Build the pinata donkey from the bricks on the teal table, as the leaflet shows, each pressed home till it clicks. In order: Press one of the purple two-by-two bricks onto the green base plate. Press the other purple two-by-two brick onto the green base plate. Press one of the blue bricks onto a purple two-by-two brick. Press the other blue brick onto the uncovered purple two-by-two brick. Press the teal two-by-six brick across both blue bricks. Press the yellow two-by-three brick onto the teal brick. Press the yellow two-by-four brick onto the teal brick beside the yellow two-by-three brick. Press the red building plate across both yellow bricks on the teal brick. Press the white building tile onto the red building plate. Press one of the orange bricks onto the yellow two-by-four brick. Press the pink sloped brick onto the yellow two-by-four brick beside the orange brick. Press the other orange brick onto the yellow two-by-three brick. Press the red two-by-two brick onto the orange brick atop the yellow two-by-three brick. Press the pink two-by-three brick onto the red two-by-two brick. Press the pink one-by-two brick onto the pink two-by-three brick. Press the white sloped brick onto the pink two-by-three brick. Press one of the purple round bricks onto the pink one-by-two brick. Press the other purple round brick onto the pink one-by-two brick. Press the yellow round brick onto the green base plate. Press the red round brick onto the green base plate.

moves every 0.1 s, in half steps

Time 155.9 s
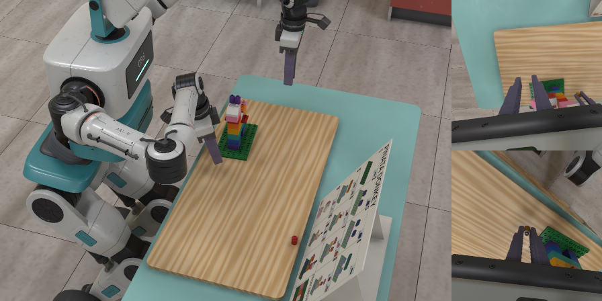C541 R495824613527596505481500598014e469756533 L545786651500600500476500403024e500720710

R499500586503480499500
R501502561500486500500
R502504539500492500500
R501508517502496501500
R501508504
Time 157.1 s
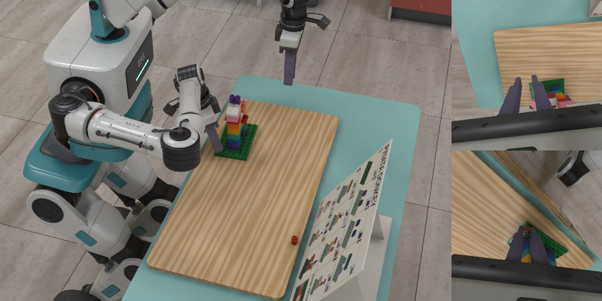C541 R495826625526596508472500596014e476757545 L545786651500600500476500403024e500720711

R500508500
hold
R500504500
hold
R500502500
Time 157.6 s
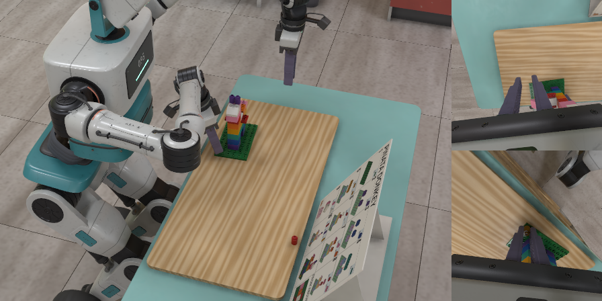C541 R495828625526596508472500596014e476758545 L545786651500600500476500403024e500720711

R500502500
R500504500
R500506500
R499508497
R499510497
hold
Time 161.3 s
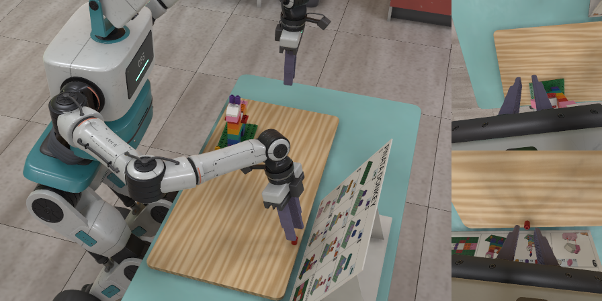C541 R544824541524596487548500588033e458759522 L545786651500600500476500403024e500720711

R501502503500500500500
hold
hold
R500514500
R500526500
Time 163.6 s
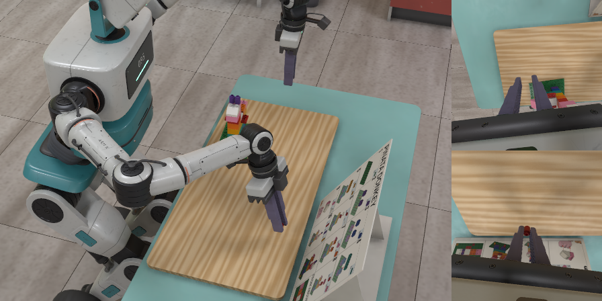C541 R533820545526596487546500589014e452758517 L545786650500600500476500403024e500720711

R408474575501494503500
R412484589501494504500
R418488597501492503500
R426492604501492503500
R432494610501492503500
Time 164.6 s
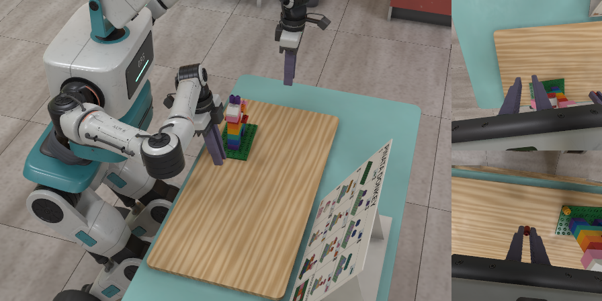C541 R496816602526596490533501594014e467751532 L545786651500600500476500403024e500720710

R470502623502490501500
R478506625502490501500
R489508625502492501500
R503512621503492499500
R515518614503492499500
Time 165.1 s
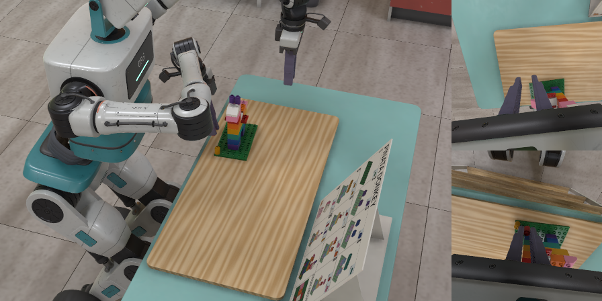C541 R493818636526596492526501597014e482750563 L545786651500600500476500403024e500720710

R529524592
R540528566503496499500
R537526535
R527524513
R515518501
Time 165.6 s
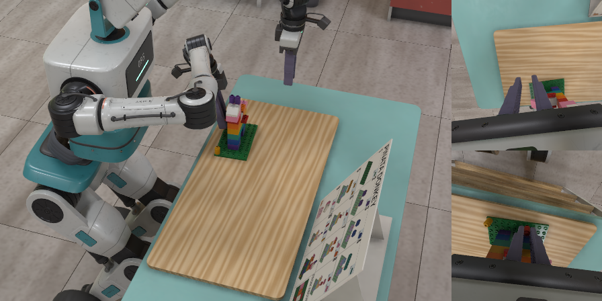C541 R500825648527596494524500597014e484754578 L545786651500600500476500403024e500720710

R506510500500500500500
R503506499
hold
hold
R500500500
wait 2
R500504500
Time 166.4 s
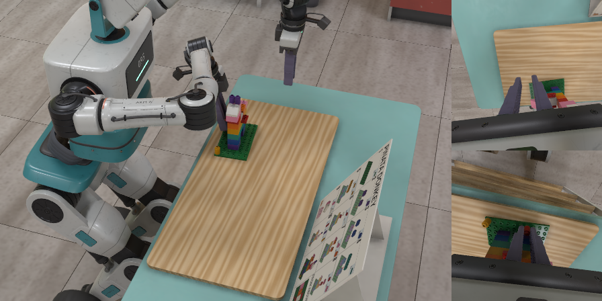C541 R501826648527596494524500597014e484755578 L545786651500600500476500403024e500720711

R500508500
R500508500
hold
R500502500
R500502500
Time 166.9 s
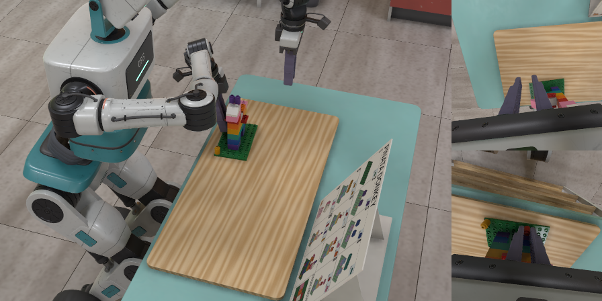C541 R501827648527596494524500597014e484756578 L545786651500600500476500403024e500720711

R500504500
hold
R498504499
R498506499
R498508499
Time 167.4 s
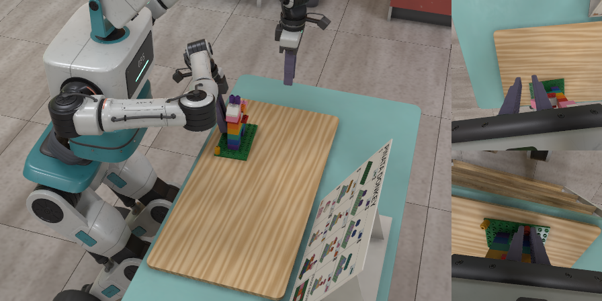C541 R501828648527596494524500597014e484756578 L545786651500600500476500403024e500720711

R498510499
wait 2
R498502499
R500500500
hold
R500500500500500500510
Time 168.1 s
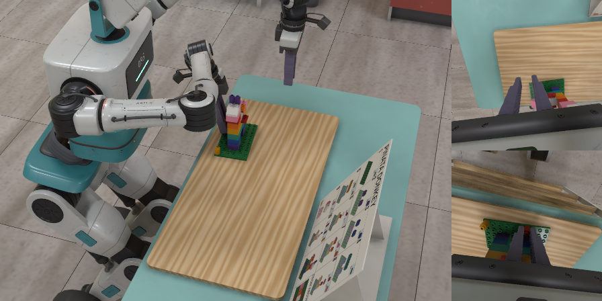C541 R501829648527596494524500597014e484756578 L545786651500600500476500403024e500720711

hold
hold
hold
R498498499 L500500500500500500540
R496484501 L500500500500500500540
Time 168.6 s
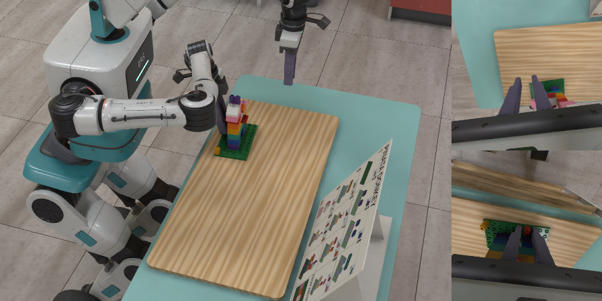C541 R500829648527596494524500597024e484756578 L545786651500600500476500403024e500720711

R493464502 L500500500500500500540
R484438503 L500500500500500500540
R476418503500500500540 L500500500500500500540
R478400497499500502540 L500500500500500500540
R484392493499500502540e485430493 L500500500500500500540
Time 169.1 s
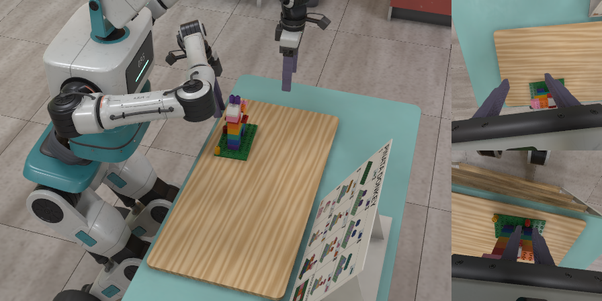C541 R496810648527596494523500597024e483747577 L545786651500600500476500403093e500720711

R491392489500500500540e480420491 L500500500500500500532
R494398487500500500540e474418489
R497414489500500500540e471428491
R499432489500500500540e477450493
R501454492499500502540
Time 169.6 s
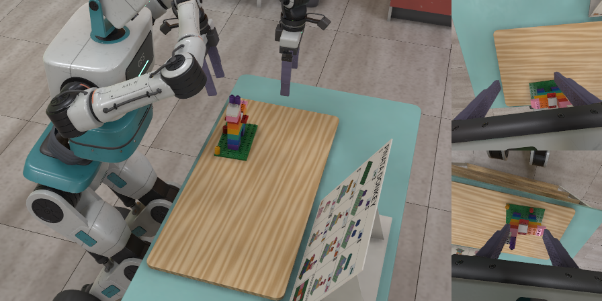C541 R494785645527596494523499597087e477727574 L545786651500600500476500403125e500720711

R502472494499500502538
R501488496
R501496498
hold
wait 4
R500502500
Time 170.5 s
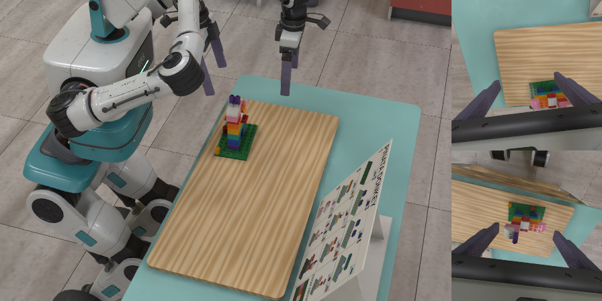C541 R494781644526596494523500597125e476726574 L545786651500600500476500403125e500720711

hold
hold
hold
hold
hold
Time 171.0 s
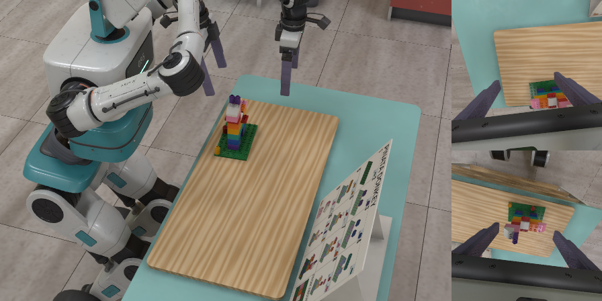C541 R494781644526596494523500597125e476726574 L545786651500600500476500403125e500720711

hold
hold
hold
hold
hold
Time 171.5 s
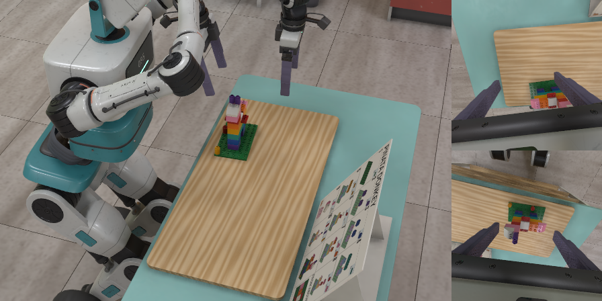C541 R494781644526596494523500597125e476726574 L545786651500600500476500403125e500720711

done
